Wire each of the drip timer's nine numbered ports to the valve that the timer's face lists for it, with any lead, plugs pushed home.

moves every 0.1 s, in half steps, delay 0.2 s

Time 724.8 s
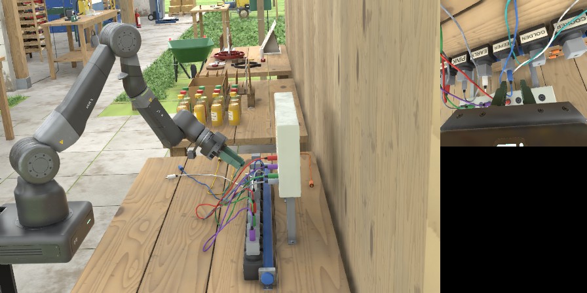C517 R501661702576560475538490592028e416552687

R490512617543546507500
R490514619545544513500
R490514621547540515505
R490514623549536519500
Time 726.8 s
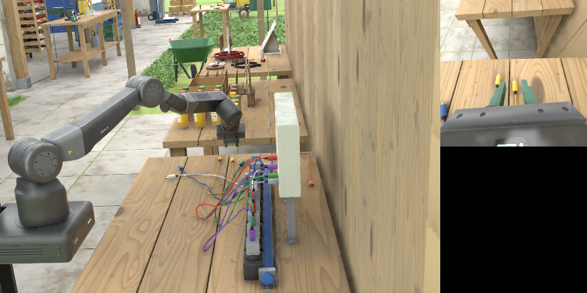C517 R495679806499575567600500501033e426598714

hold
hold
R500504500
R498516504
R499536510
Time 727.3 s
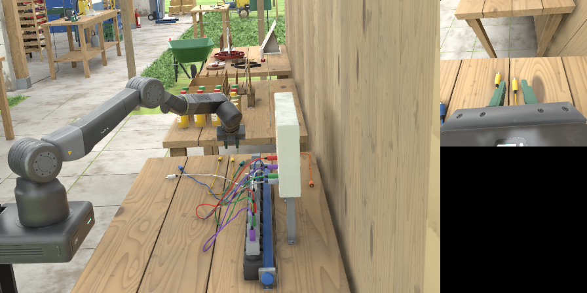C517 R495680806500575567600500501033e426598715

R497550514
R499548512
R499536508
R498528502
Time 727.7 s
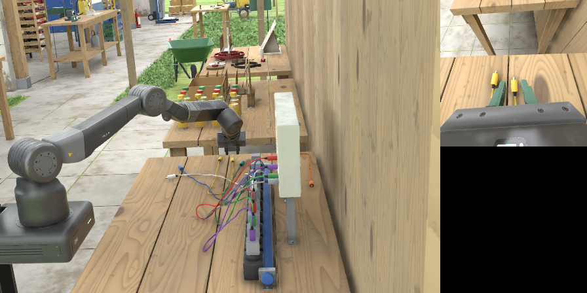C517 R495689809499575566600500501033e427608717

R496524498
R498514498
R498506498
R498502498502498500500
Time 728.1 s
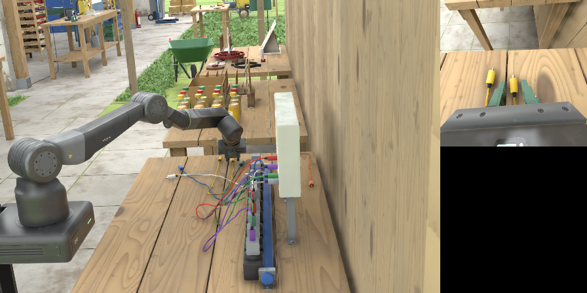C517 R495695809500575567600500501033e427612717

hold
R498498498500500500500
R498496498500500500467
hold
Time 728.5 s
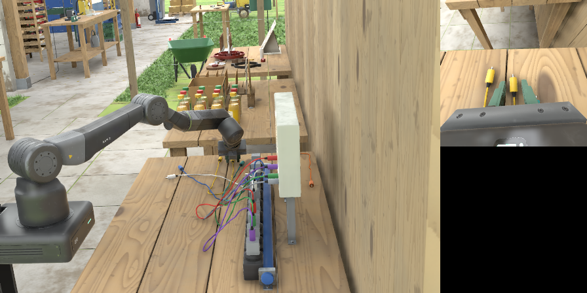C517 R495696809499574567600500501033e427613717

hold
hold
hold
hold
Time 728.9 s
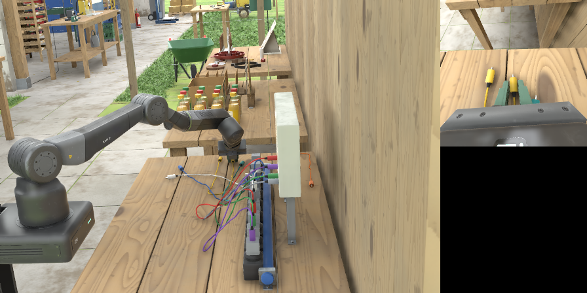C517 R495695809499574567600500501015e427613717

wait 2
R498490498
R498478498
R498454498
R498430498498500498500
R500414494494498496500
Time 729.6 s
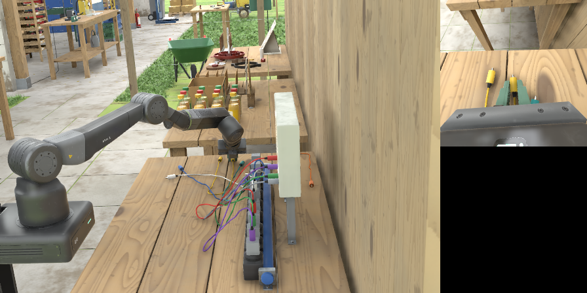C517 R495693809499574567600500501014e427609717

R499416484489494493500
R503434460479488485500
R509454433466482476500
R516470407458478471500
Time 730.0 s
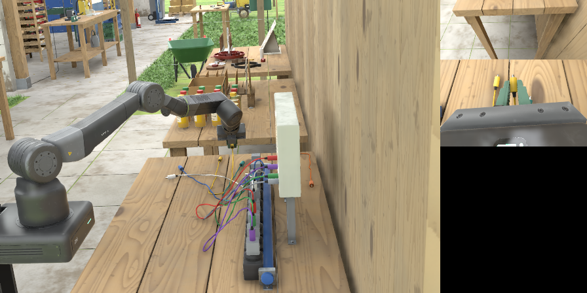C517 R495676807500578562600496505014e425597715

R518476386452474469500
R524476374450474467500
R525474370450474465500
R523474370450474465500
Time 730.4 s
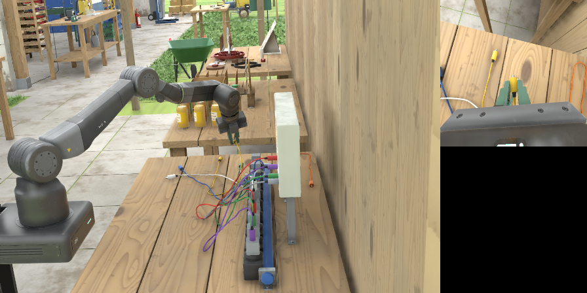C517 R499669786510593536594480526014e421583712

R523474370450474467500
R525472370450474467500
R527470370450472465500
R527468372450472465500
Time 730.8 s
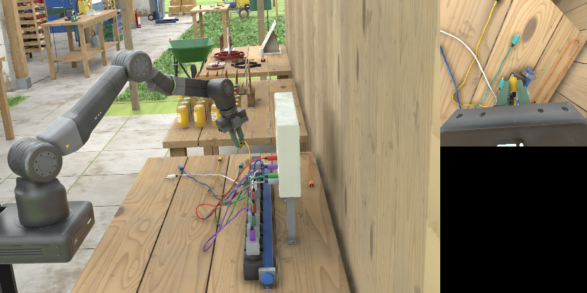C517 R505664758530595505580472552014e417570706

R526468374450474465500
R526468378450474465500
R524468386450474467500
R520474408454476469500
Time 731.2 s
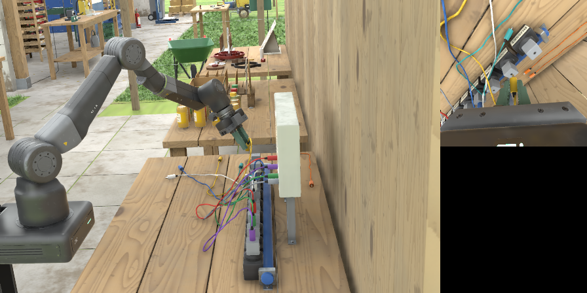C517 R511657731555581480561478577014e415560698

R514486437460478473500
R508514467473484480500
R503538486483490487500
R500540496
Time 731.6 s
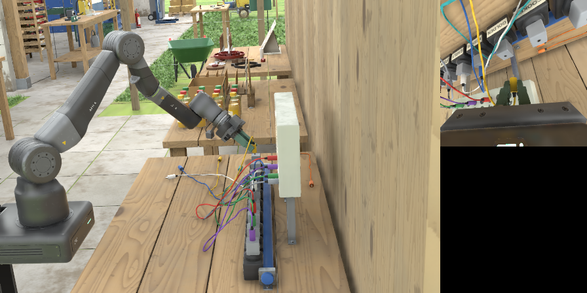C517 R515653714574559468543494590014e418559693

R498528498498498498500
R498512498
hold
hold
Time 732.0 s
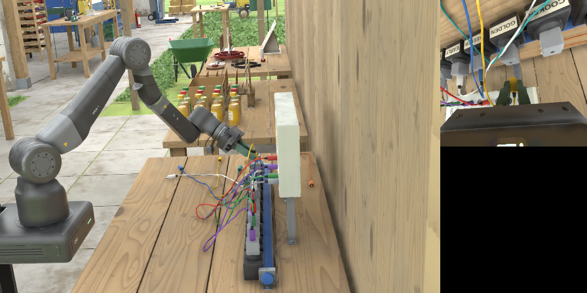C517 R515661713577554468540498592014e421563694

R498500498500500502500
R498502498500500506500
R496508498503500510500
R494510498505500514500
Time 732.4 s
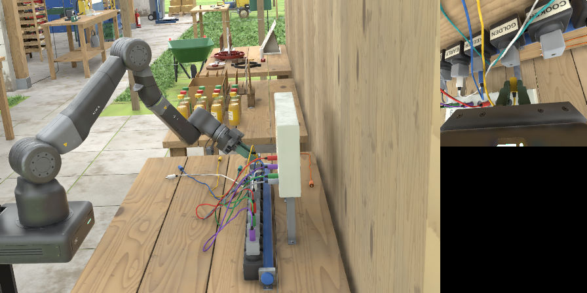C517 R515662713577555468540498592014e422563694

R494510498505500516500
R494510500505500516500
R496514500503500510500
R496516498500500504500
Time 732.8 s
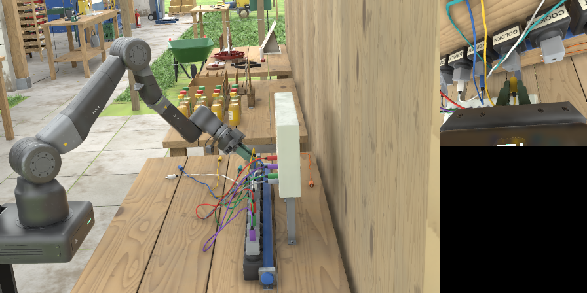C517 R515664713570564470540499592014e421562694

R498518498
R498516498
R498522498
R500526498
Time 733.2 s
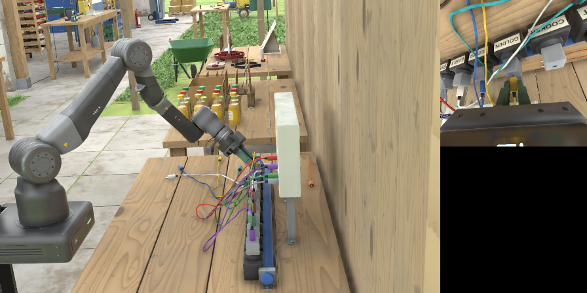C517 R514667713569566470540500592014e422564695

R500530498
R500526498
hold
hold
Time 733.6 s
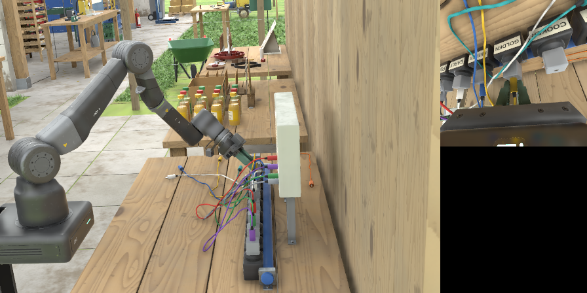C517 R514669713569565469540500591014e423566696

R500518498
R500510498
R500502498
R498496498
hold
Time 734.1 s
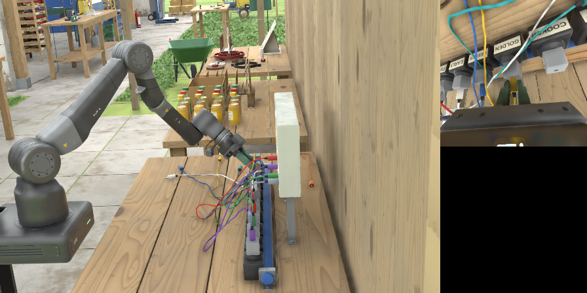C517 R514669713569566469540500591014e423565695

hold
R498496498502500500514
hold
R498496498500500500500
hold
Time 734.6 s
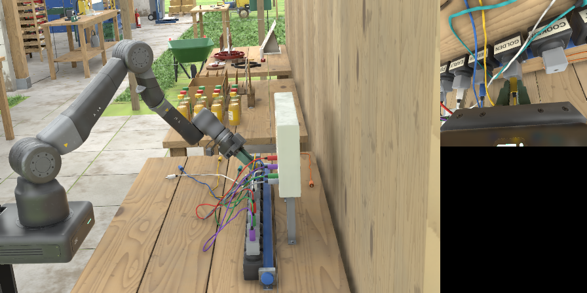C517 R514669713568567470540500592014e423565695

hold
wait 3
R488488503
R475476510
R457458517
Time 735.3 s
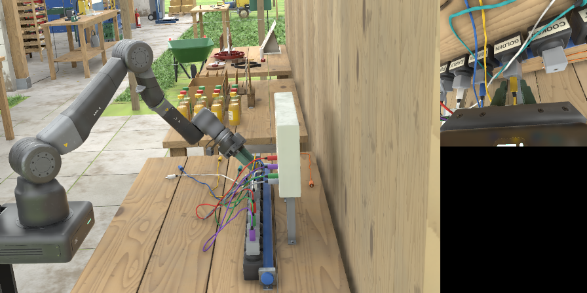C517 R514669713568567470540500591028e422564695

R443450524498502502500
R440464530493506509500
R440488538489510515500
R429506553488512525500
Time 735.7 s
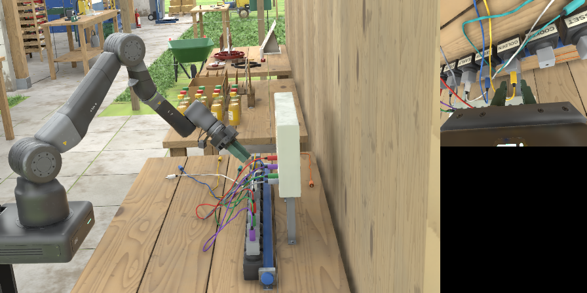C517 R505660718567567468541502591028e413557698

R414514566486510535500
R403518577489506545500
R399520581493502551505
R397518583498494558500
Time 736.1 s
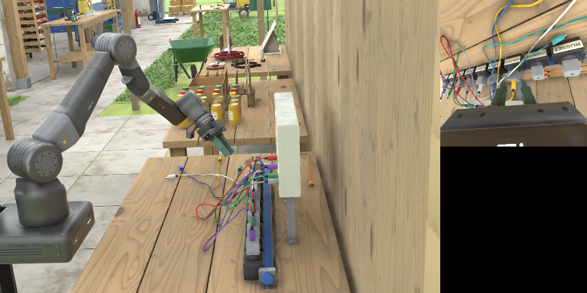C517 R488662731549576457545520587028e406562708

R396518585504488564500
R396518587511482567500
R398518587517476569500
R402514585521468571500
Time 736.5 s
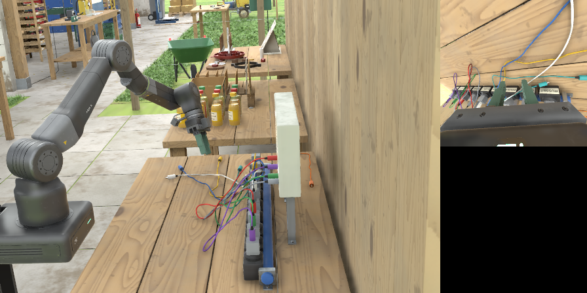C517 R466666750515590459527536589033e402568717

R407510578527464570500
R422510565531462566500
R441512548532462560500
R466528526527470544500
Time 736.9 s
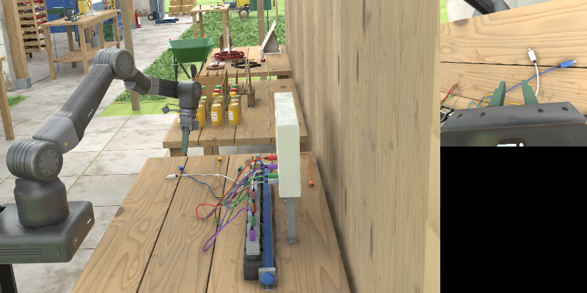C517 R445669768475593473486524596033e404577722

R487544509518482529500
R496544500509492513500
R498532496504498504500
R498516496
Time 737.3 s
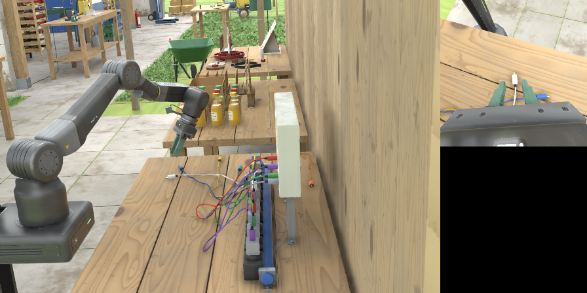C517 R438677774453586480464501593033e408586724

R500504498500500500500
hold
hold
R496506496
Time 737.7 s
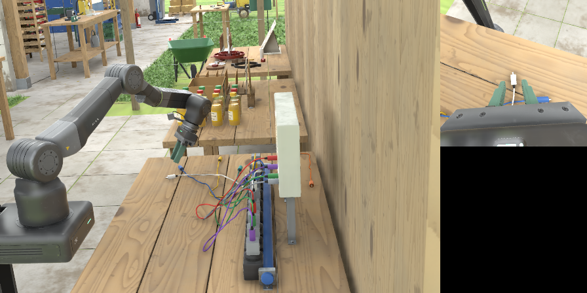C517 R438680774452586481463500593033e409588724

R492516495
R485534493
R481548489500502500500
R485548491
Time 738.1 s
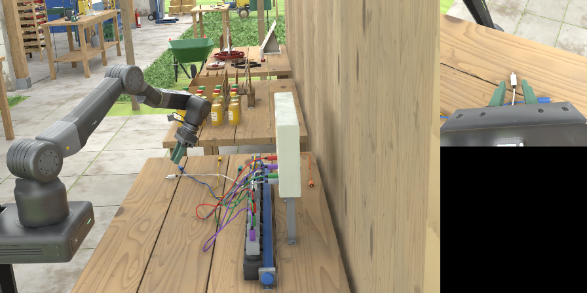C517 R437683773452586481463500593033e408589725

R489540493
R494530496
R498524498
R500516498
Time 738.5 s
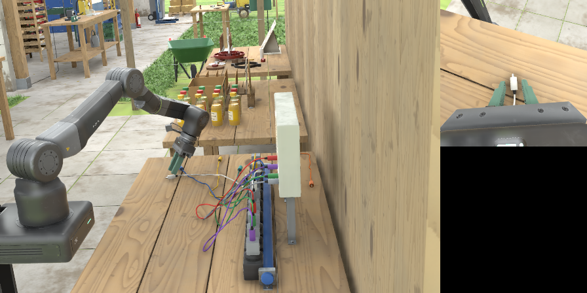C517 R435693772452586481464500593033e409592726

R498508498
hold
hold
R500498498502500500467
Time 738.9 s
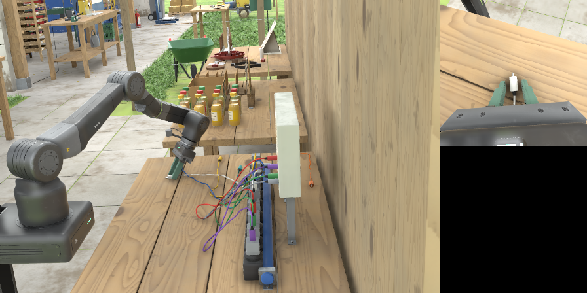C517 R435696772452586481464500593033e409594726

hold
hold
hold
hold
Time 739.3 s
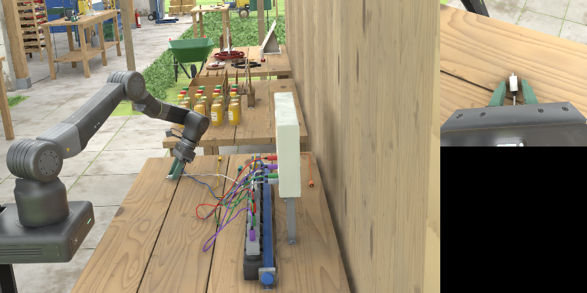C517 R435696772452586482464500593017e409593726

hold
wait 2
R498490498
R498480498
R498454498
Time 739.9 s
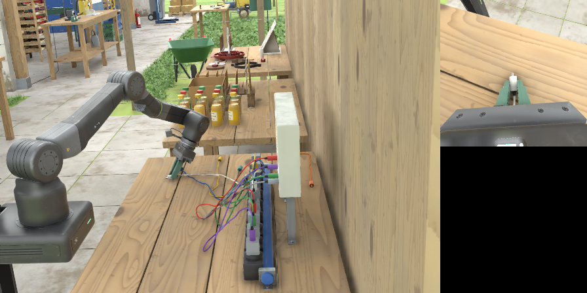C517 R435695772452586482464500593014e409593726

R498430498498502498500
R500412498496508496500
R504412494493518492500
R515422485487534483500
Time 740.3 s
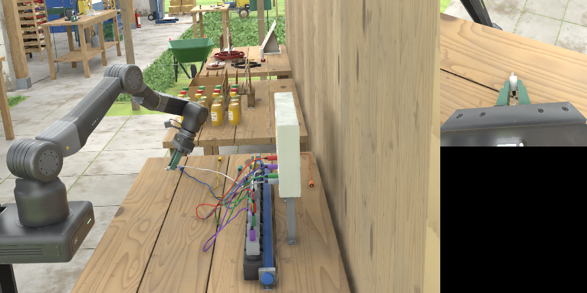C517 R435682772453586482467501594014e407584723

R524434476480550475500
R534440468478562471500
R543442459478568467500
R547440455480570467500
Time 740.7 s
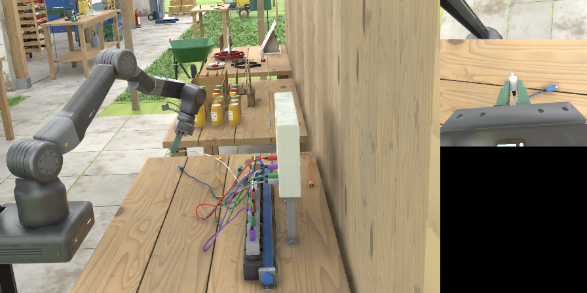C517 R440667767462591486503516599014e405570716

R547440457482572469500
R547442457486572469500
R549446453488572469500
R553452448490572471500
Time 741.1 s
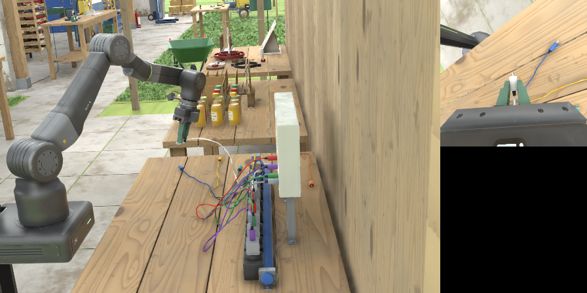C517 R451655758478597490557522579014e402557707

R556462444492572470500
R560468442496572472500
R560472440498572472500
R562474440500572472500
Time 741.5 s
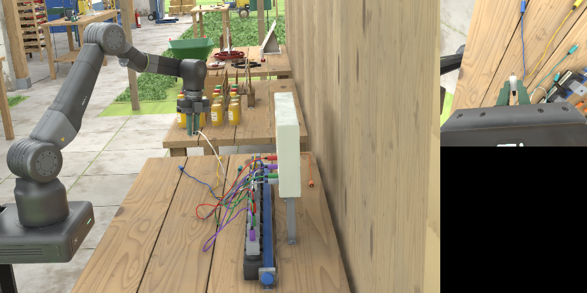C517 R464646746494600492593508536014e401549697

R560472440504570472500
R560472440506570474500
R562472440508570473500
R562474440512568473500
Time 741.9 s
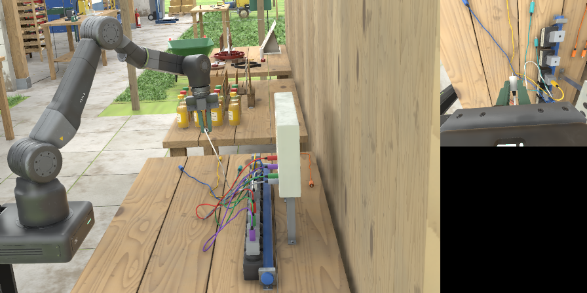C517 R477640733511599493598488483014e402544689

R560476440514566475500
R560484440516566475500
R560494440518564475500
R558510440522562476500
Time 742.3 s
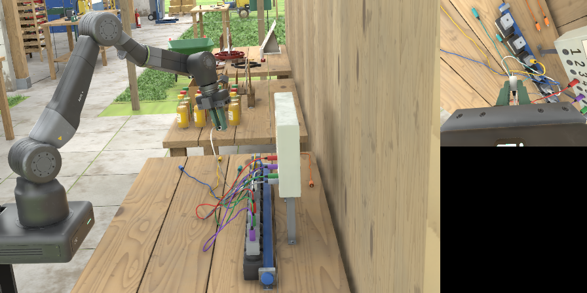C517 R491636720526596494573476436014e403541682

R558520440524562476500
R556524444526562476500
R553524448529558478500
R543522457529552480500
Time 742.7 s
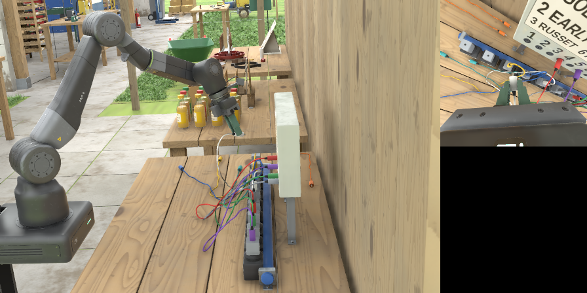C517 R505640708540592495531481407014e408541678

R538520469525546482500
R537528481519532487500
R540536491512518493500
R534530496506510496500
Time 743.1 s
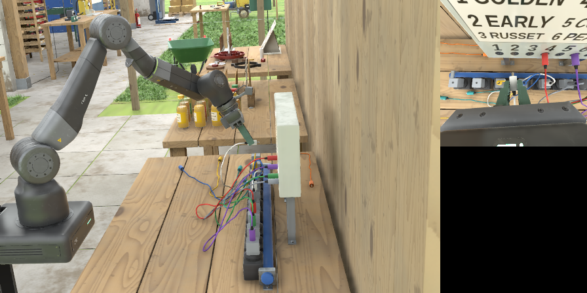C517 R514646701550587496497497400014e413544676

R520518497
R506506496
R500500498
hold
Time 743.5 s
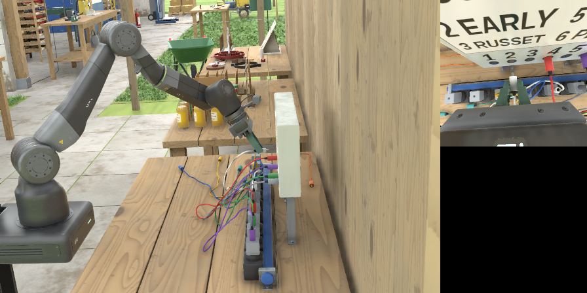C517 R520651700551586496493500400014e418548677

hold
R502496498
R508496497
R516498497
R520498497
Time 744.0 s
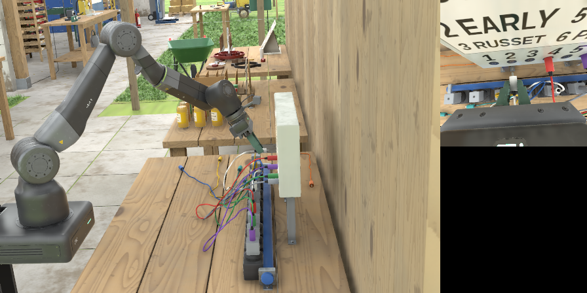C517 R520651701551586496493500400014e419549677

R520498497
R518498497
R518496497
R516498497
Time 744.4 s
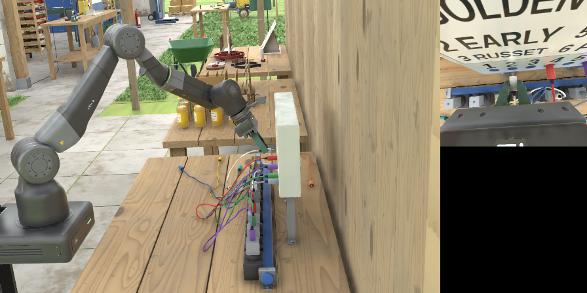C517 R525651700551586496493500400014e421552678

R520498497
R524498496
R524498496
R524498496
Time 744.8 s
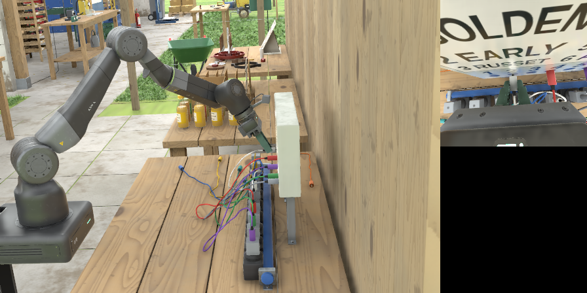C517 R527651700550587496493500400014e423554678

hold
hold
R506500500
R496500498
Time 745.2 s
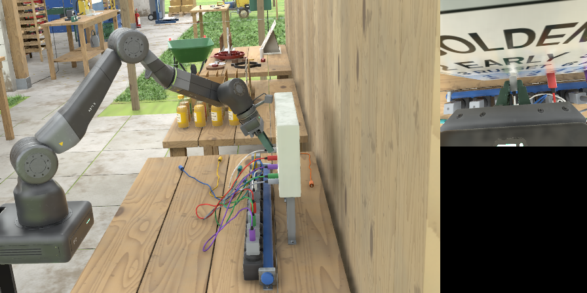C517 R528650700549587496493500400014e424554678

R494500498
hold
R496498498500500500500
hold
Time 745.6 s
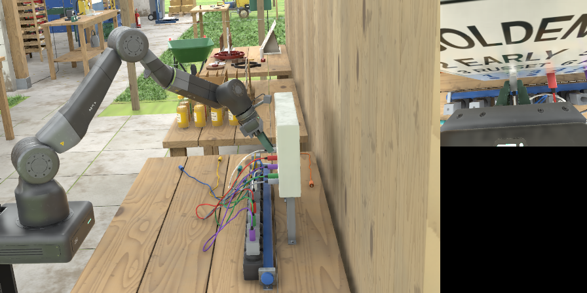C517 R528651700551586496493500400014e423553678

hold
R496498498500500502514
hold
R494498498500500500500
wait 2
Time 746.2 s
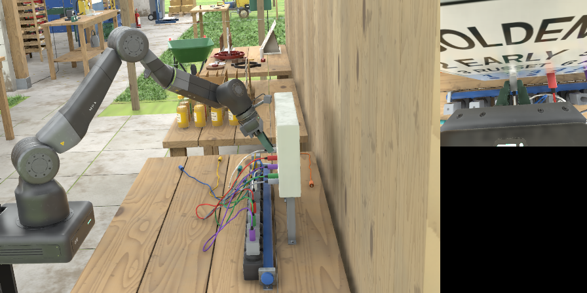C517 R528651700551586496493500400025e423553678

hold
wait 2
R492486499
R482470499
R466444504500498500500
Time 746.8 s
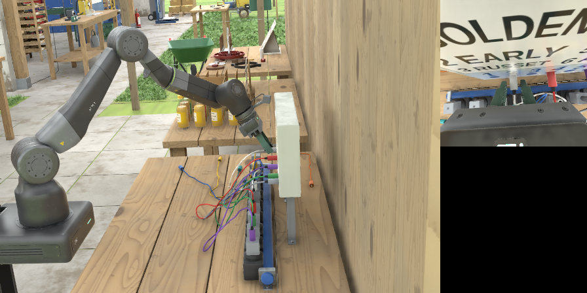C517 R527650700551586496493500400028e422552677

R457428513500494500500
R461428543502484500500
R469440574502474500500
R476454592502464498500
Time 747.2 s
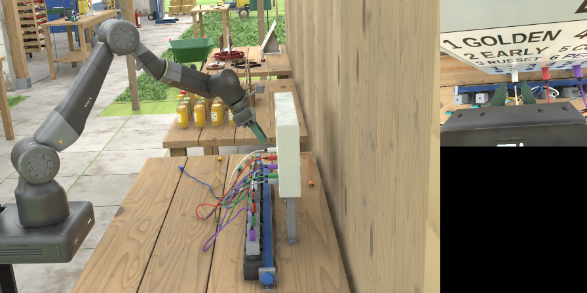C517 R520638703551586499497500400028e413544676

R478468594502456498500
R478496590502452498500
R478520590502452498500
R475536600502450498500
